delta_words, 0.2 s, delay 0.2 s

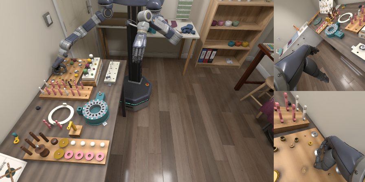R -603 766 921, 10 99 -13, -88 3 -48, 17, tips 17 24 107, 17 68 108, 6 43 69, -10 40 61, -21 39 56. L 6 531 831, 0 100 0, 27 0 96, 96, tips 15 12 123, 21 -106 124, 4 -106 125, -13 -107 122, -28 -104 102. Base. Camera 1629, 1 72 69, 100 -1 0

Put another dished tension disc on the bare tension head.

R right 1 up 15 near 1 tipaway 7 ccw 1 tipleft 6 close 14t500502499i501495498m500500496r500501497l501501497 L right 0 B500500500
